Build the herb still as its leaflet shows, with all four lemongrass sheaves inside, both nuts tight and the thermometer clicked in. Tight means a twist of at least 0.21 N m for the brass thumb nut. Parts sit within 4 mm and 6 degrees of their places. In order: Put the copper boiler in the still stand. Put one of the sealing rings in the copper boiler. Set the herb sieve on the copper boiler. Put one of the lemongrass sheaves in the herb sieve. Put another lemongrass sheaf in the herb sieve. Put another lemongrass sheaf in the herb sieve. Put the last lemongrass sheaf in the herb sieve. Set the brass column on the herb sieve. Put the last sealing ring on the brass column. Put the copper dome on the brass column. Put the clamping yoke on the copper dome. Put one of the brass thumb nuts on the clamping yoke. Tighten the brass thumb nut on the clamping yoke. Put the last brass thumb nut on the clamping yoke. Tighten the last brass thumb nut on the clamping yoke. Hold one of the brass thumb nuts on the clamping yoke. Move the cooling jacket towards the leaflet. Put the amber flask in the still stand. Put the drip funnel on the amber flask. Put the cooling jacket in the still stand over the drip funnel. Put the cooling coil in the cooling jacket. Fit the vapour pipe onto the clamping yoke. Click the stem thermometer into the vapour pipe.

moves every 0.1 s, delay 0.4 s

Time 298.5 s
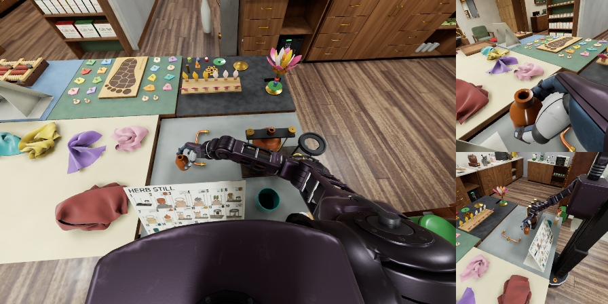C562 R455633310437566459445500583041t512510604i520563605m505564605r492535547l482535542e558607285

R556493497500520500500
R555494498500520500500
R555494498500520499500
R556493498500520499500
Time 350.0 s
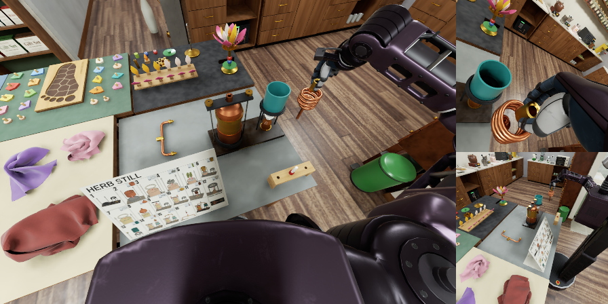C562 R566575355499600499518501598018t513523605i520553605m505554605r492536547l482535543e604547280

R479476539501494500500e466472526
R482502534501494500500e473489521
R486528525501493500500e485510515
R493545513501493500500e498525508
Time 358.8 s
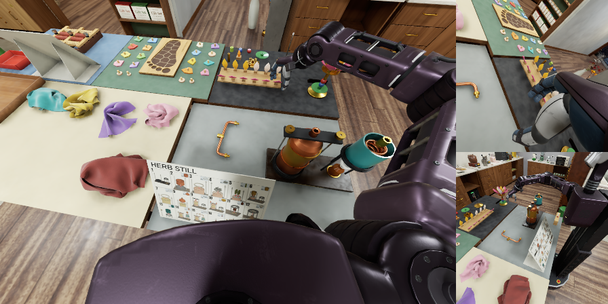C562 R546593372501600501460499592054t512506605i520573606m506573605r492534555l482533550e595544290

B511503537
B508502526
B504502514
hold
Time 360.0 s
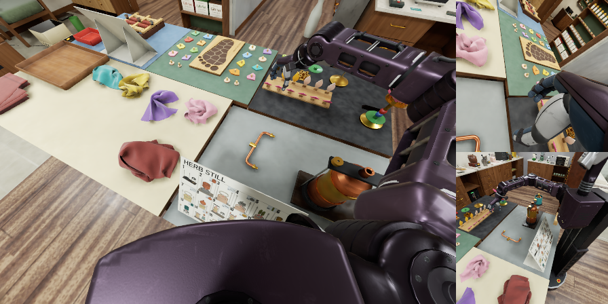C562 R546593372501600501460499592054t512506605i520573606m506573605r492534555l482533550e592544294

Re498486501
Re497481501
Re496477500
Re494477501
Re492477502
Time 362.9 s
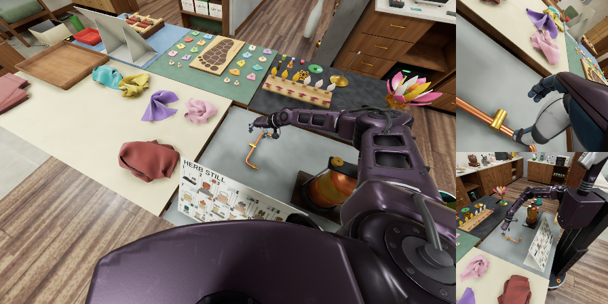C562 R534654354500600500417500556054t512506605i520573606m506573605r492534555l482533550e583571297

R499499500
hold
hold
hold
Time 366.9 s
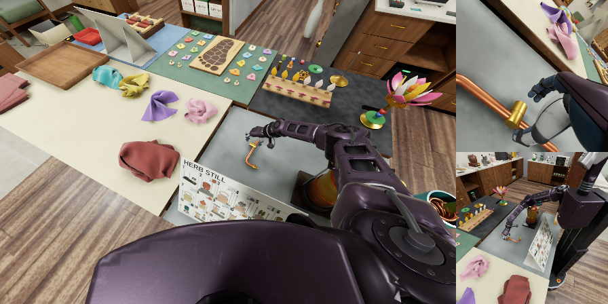C562 R533669355500600501415499552054t512506605i520573606m506573605r492534555l482533550e574583298

R499505495
R498510492499500500500
R498511493
R499509497
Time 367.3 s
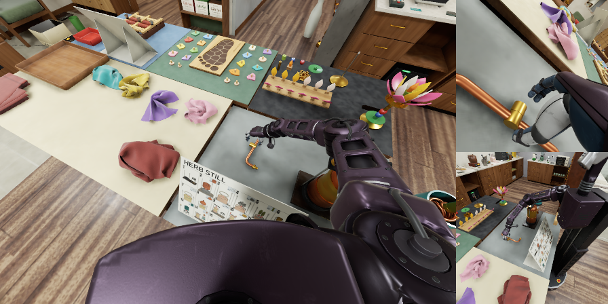C562 R533669355500600501415500552054t512506605i520573606m506573605r492534555l482533550e573580300

hold
hold
hold
R500500499t500505500i500496500m500495500
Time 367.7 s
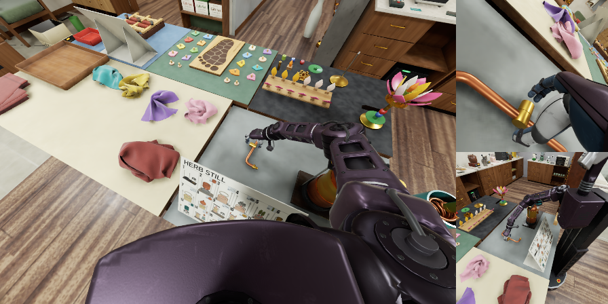C562 R533673353500600500415500552054t512506605i520573606m506573605r492534555l482533550e572583299

hold
Ri500496500m500495500
Rt500504500i500496500m500495500
Rt500504500i500495500m500495500
R499499499t500504500i500495500m500495500
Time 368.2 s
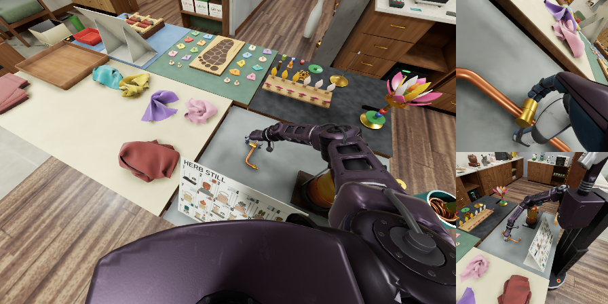C562 R533674353500600500415500552052t512507605i520572606m506572605r492534555l482533550e572584299

Rt500504500i500495500m500495500
Rt500504500i500495500m500497500
Rt500504500i500494500m500500499
Rt500504499i500497499m500497499
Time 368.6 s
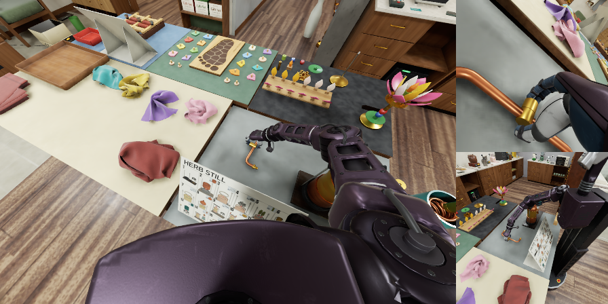C562 R533674353500600500415500552039t513513605i520565606m506564605r492534555l482533550e572584299

Rt501514497i499493498m499492498r500500498l500500499
Rt502524493i499488497m499487496l500500498
Rt502527492i499487497m499487496r500500497l501500498
Ri499486497m500486496l501501498
R499497499r500500498l501501498
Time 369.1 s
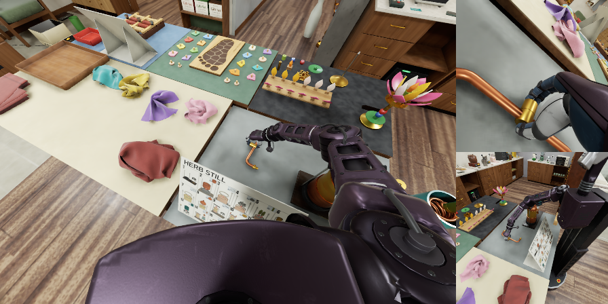C562 R533674353500600500415500552033t513516605i520561606m506562605r492534555l482533550e572584299

R499493499r500500498l500500498e505498499
R499484500t503527491m499487495r500500498l500500498e511490500
R499472500
R499471499r500500498l500500498
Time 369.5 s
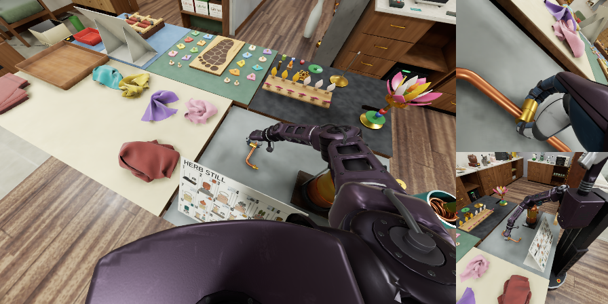C562 R533674353500600500415500552031t512517604i520560605m505560605r492534552l483533547e572584299

R499483499
hold
Rr499501499l500501499
hold
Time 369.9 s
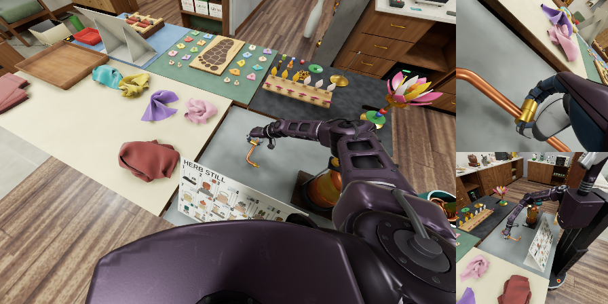C562 R533666353500600501415500552030t513517604i520560606m505560605r492534550l482533545e575579299

hold
hold
R500499498i498486496r500501499l500501499
hold
hold
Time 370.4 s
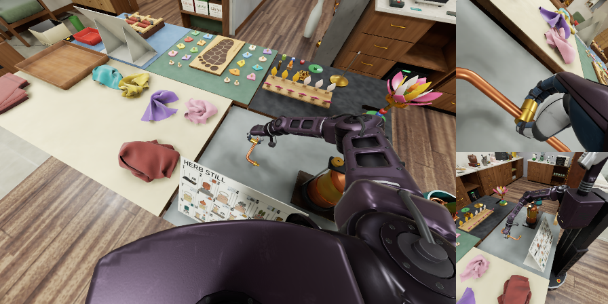C562 R533664353500600500415500552030t513517604i520560606m505560605r491535548l482534543e577575300

hold
R502477496503500502500
R505455493505500505500
R506444491506501506500
R506444491506501507500
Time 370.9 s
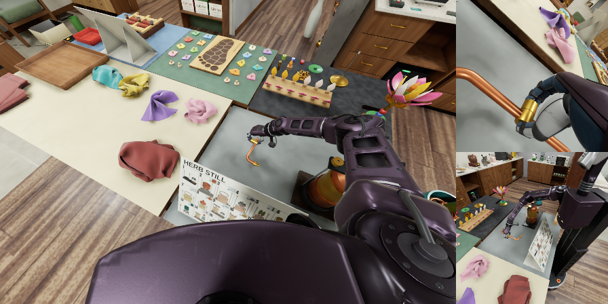C562 R533664353500600500415500552030t513517604i519560605m505560605r491536547l482535542e577575300

R506444491506501507500e528466482
R506444492506501507500
R506445492506501506500
R506445491506500506500
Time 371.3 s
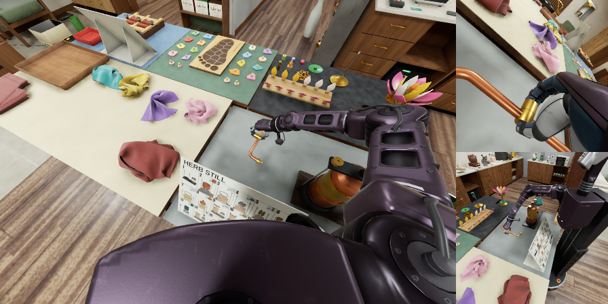C562 R535644350492599509416489552030t513517604i519560605m505560605r491536547l482535542e590561295

R506445491506500507500
R506444491506500507500t501527491m500488496r500501500
R506445492505501507500e517485470
R505445492506501506500
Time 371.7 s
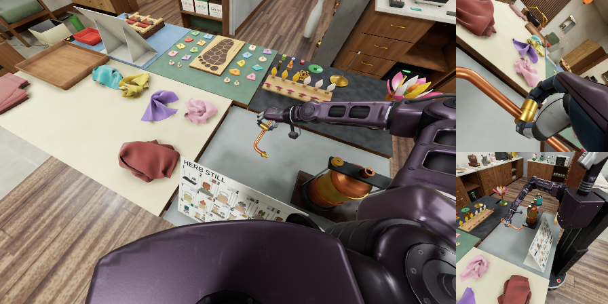C562 R538622347483597518418476552030t513517604i519560605m505560605r491536547l482535542e600549285

R505446492506501506500
R505446491506501507500
R506446491506501507500
R506446492506500506500
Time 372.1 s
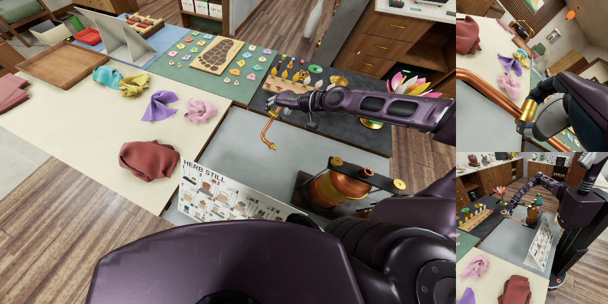C562 R540602345475594525421465551030t512517604i519560605m505560605r492536547l482535542e606545276

R505446492506500506500
R504449493506501506500
R502468495
R500488498501500502500
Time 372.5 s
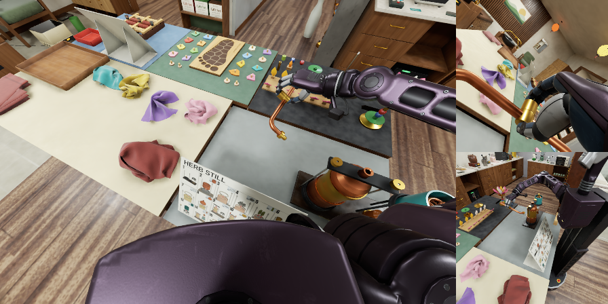C562 R543580342467588534426454548030t512517604i519560605m505560605r492536547l482535542e611543264

hold
hold
hold
hold
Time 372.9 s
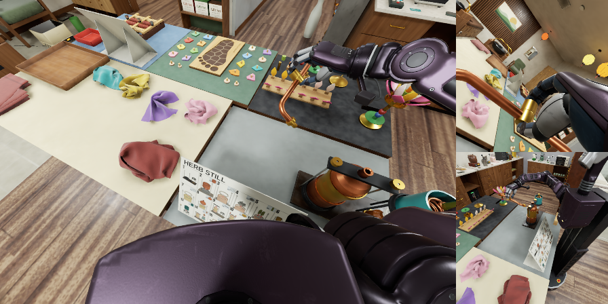C562 R545563340462583540429446545030t512517604i519560605m505560605r492536547l482535542e613544258

hold
R498499500
hold
hold
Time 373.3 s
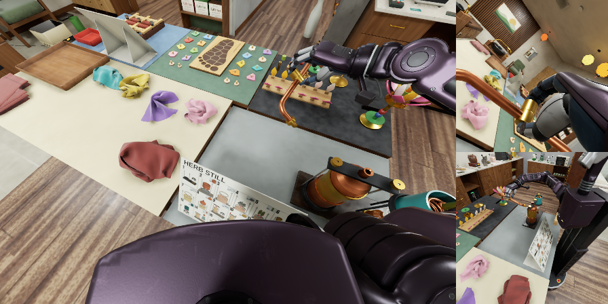C562 R545563340461583540429445545030t512517604i519560605m505560605r492536547l482535542e613544257

hold
B498500497
B491498487
B482495472
B473493456
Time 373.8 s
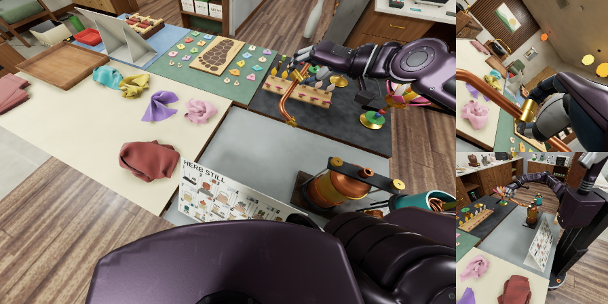C562 R545563340461583540430445545030t512517604i519560605m505560605r492536547l482535542e613544257

B465491444
Rt503528491 B458490435
B454489428
B452489425
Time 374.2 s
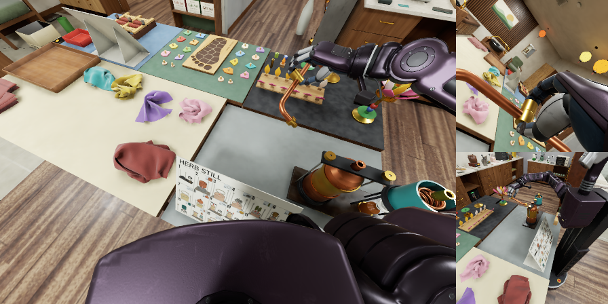C562 R545564339461583540429446545030t512517604i519560605m505560605r492536547l482535542e614544256

B452489424
B454490428
B459491435
B464491444
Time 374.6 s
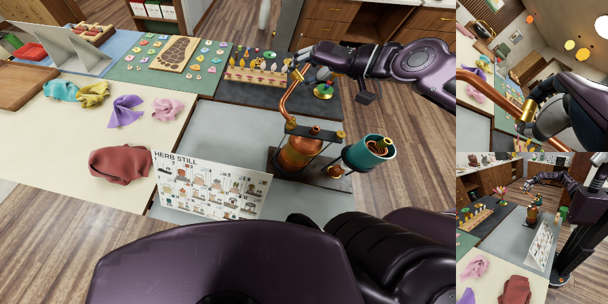C562 R545563340461583540430445545030t512517604i519560605m505560605r492536547l482535542e611544263

B473493457
B482495471
B492498486
hold
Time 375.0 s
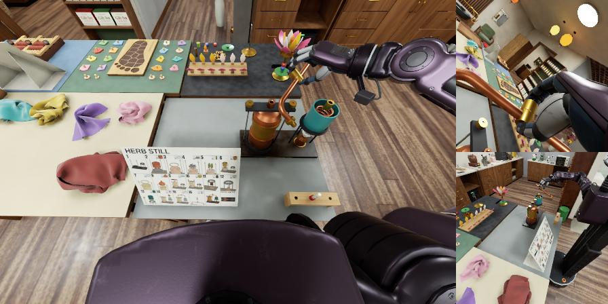C562 R544563340461583540430445545030t512517604i519560605m505560605r492536547l482535542e613544259

hold
hold
hold
hold
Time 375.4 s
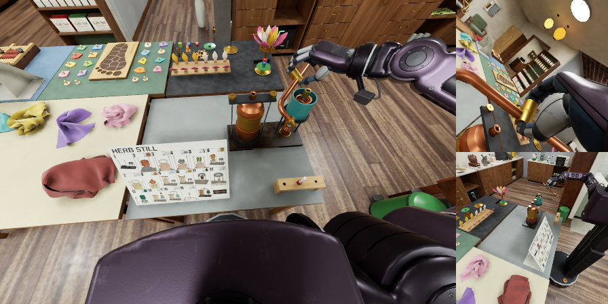C562 R544563341461583540430445545030t512517604i519560605m505560605r492536547l482535542e613544259

hold
hold
hold
hold
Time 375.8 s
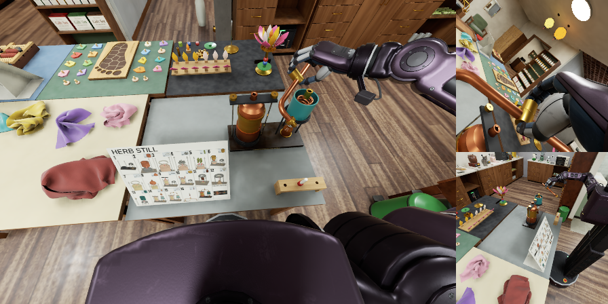C562 R545563340461583540429445545030t512517604i519560605m505560605r492536547l482535542e613544257

hold
hold
Rt504528491
hold
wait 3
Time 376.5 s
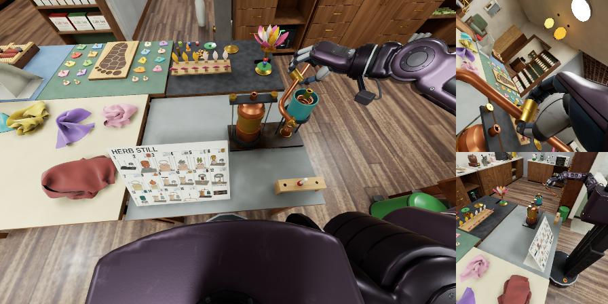C562 R545563340461583540429445545030t512517604i519560605m505560605r492536547l482535542e613544258

hold
hold
hold
hold
hold
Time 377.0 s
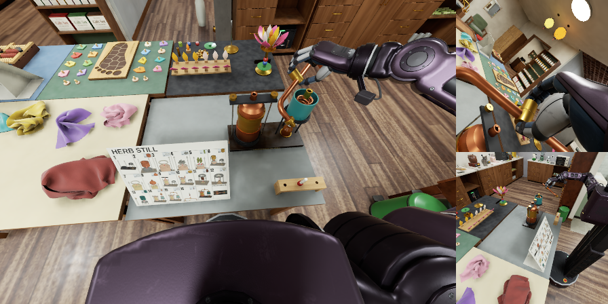C562 R545563340461583540429445545030t513517604i519560605m505560605r492536547l482535542e613544258

hold
hold
hold
Rt501528491
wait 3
R500502505505505503500
R502506510511510507500
R503508513514512509500e501530493
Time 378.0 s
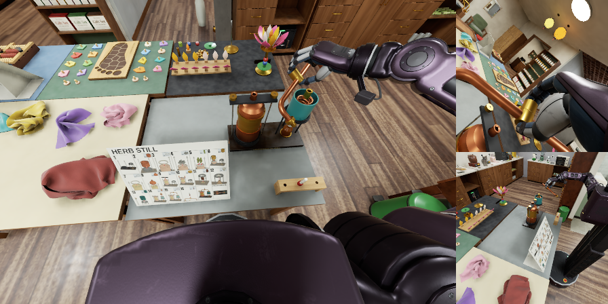C562 R545563340461583540429445545030t512517604i519560605m505560605r492536547l482535542e613544258

R503508513514512509500e500526495
R505505516516514511500e499519497
R505504519519517513500e499514499
R505510519520518514500e497523502
